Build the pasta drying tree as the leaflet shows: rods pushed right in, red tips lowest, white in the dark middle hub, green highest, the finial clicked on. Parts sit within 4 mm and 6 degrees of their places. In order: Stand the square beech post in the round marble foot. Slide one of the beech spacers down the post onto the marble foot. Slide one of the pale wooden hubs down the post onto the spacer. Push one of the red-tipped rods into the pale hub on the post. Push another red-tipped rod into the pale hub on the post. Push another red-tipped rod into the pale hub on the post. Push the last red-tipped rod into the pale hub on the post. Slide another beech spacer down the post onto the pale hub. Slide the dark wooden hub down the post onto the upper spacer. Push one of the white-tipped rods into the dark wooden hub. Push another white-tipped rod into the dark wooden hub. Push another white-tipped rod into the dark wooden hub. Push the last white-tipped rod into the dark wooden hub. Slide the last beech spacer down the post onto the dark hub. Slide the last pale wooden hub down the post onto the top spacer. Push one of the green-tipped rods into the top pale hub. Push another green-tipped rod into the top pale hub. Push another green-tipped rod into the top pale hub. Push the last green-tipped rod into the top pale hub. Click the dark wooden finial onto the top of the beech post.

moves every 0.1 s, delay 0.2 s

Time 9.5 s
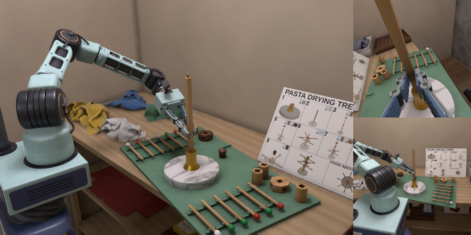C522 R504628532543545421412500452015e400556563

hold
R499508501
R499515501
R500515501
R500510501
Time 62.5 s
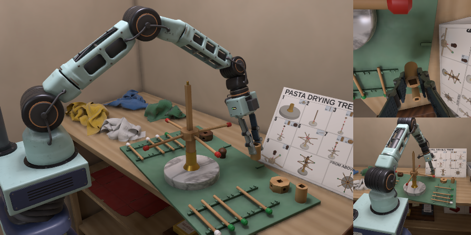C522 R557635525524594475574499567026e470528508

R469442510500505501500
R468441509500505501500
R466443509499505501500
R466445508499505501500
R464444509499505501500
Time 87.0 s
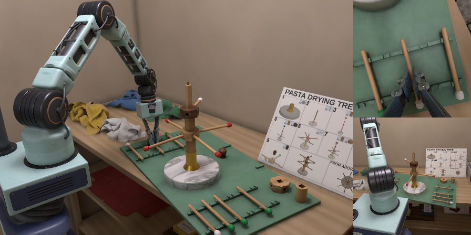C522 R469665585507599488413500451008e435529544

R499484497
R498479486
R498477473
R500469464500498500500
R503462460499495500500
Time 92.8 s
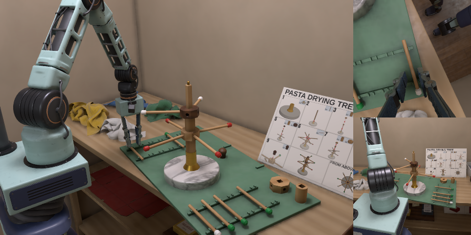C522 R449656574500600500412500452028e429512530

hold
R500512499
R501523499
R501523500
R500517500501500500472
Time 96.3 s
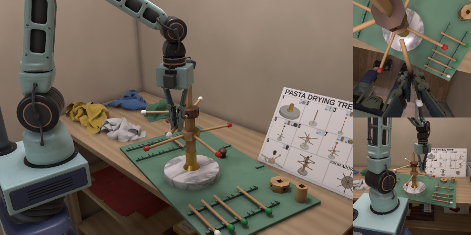C522 R496606497500600500595500469008e422492480

R500500500
hold
R500500501
R502500506501499500500
R504500511
R504500512500499500500
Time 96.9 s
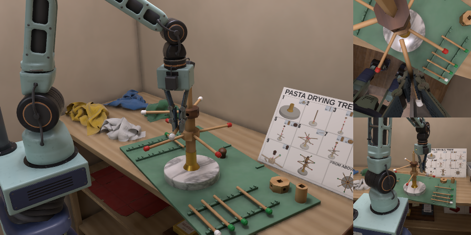C522 R496607498500600500596500472008e423492480

R503500511
R503500510
R503500510
R503500510
R502500509
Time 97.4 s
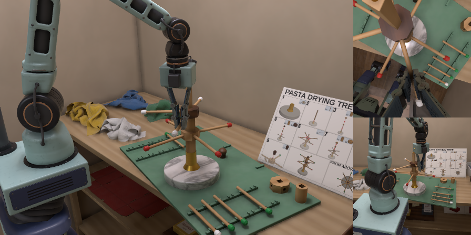C522 R498607504500600500596500473008e426493481

R501500506
hold
hold
hold
R500500500500500500520
hold
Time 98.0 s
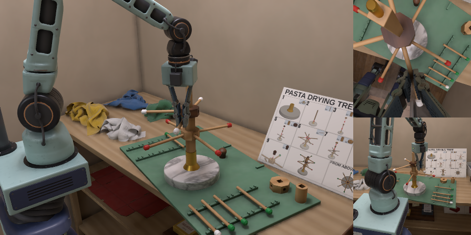C522 R499607507500600500596500473008e427493482

hold
hold
R500498500
R500489500
R502481497501497500500
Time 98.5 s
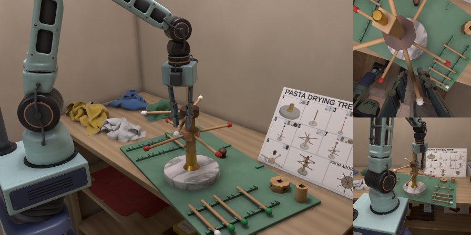C522 R499607507500600500596500473028e427493482

R508481485501490500500
R514489471500484500500
R519501456502482500500
R519514447504481500500
R517528445504481500500
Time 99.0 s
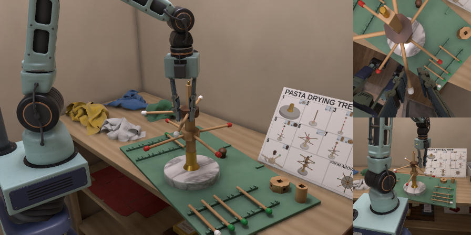C522 R503600498500600502600500490028e426493479

R513538451504483500500
R510546457503485500500
R508551463503486500500
R505556470502487500500
R503560476502487500500
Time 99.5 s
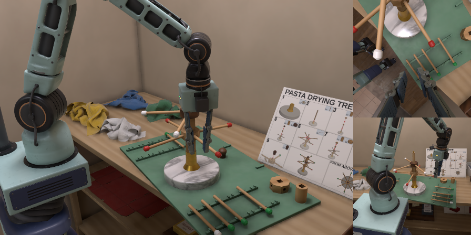C522 R510619472497599510598500522028e444499471

R502560484502487500500
R502558489501488500500
R501543495500491500500
R500527499500494499500
R500512500
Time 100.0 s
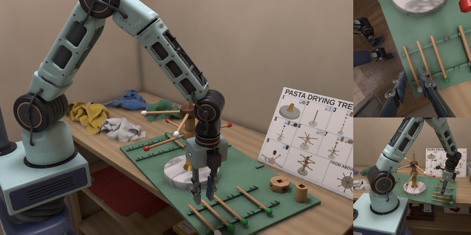C522 R512651461493599513590501544028e463514460

R499504500499499499500
hold
R500499500500500500500
hold
hold
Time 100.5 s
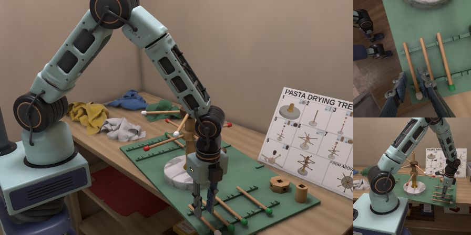C522 R512656461493599512588500548028e465516460

R500512501
R500522500
R501523500
R501516500500500500472
R499509500
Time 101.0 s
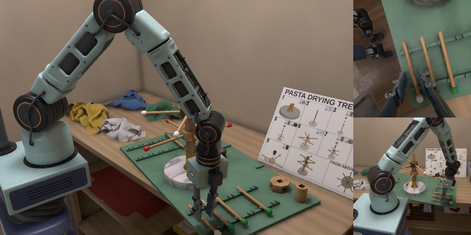C522 R512662461493599513588500548028e469520458

R500503500
hold
hold
hold
R500498500
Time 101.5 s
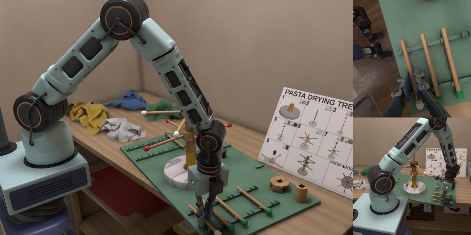C522 R512665461493599513588500548008e470521458

R500489501500499500500
R501478503500496500500
R503465509500492500500
R506455517500488500500
R509450523500485500500
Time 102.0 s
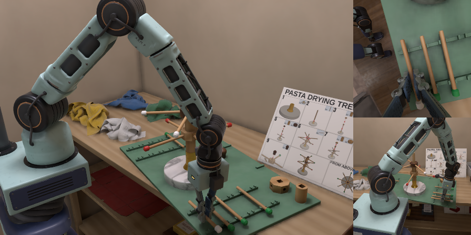C522 R512658462493599512586500552008e466516460

R511449527500484501500
R514451530500483501500
R515454533500482501500
R517457537500480500500
R519462541500479500500
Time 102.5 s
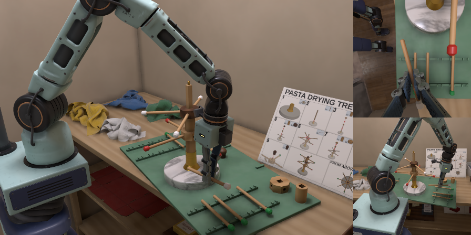C522 R518631476490599509567500574008e456507468

R521468545501479501500
R523474547501481501500
R524478551500484500500
R523482551500489500500
R520485548500494500500
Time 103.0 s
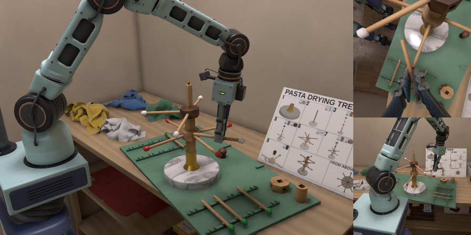C522 R530612499486599505535500594008e462511476

R517488541
R508495528501500499500
R501502515
R499504505
hold
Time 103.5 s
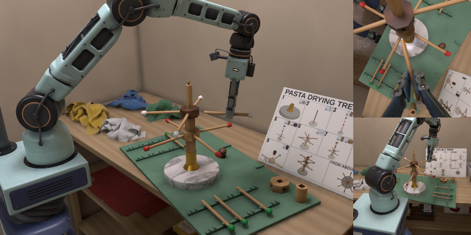C522 R538606520486599503527501596008e468517485

hold
hold
R494499502
R488498503500499501500
R487498503
